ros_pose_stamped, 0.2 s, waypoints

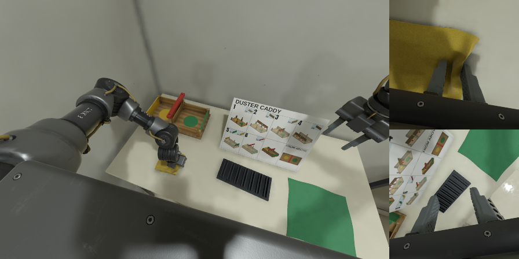R 456 -347 376, 0 0 -100, -75 -66 0, 50. L 388 184 16, 20 -1 -98, -9 -100 -1, 25. Head 15 55. Camera 120 18 754, 56 15 -82, 26 -97 0
right_pose: {position: {x: 0.4560, y: -0.3468, z: 0.3762}, orientation: {x: 0.911, y: -0.412, z: -0.002, w: 0.001}}
right_gripper: {position: 0.0505}
left_pose: {position: {x: 0.3881, y: 0.1842, z: 0.0164}, orientation: {x: 0.994, y: -0.047, z: 0.103, w: 0.002}}
left_gripper: {position: 0.0246}
head: {pan: 0.258, tilt: 0.958}

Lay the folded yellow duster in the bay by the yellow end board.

right_pose: {position: {x: 0.4564, y: -0.3469, z: 0.3762}, orientation: {x: 0.911, y: -0.412, z: -0.002, w: 0.001}}
left_pose: {position: {x: 0.3865, y: 0.1910, z: 0.0133}, orientation: {x: 0.994, y: -0.043, z: 0.100, w: 0.006}}
left_gripper: {position: 0.0146}
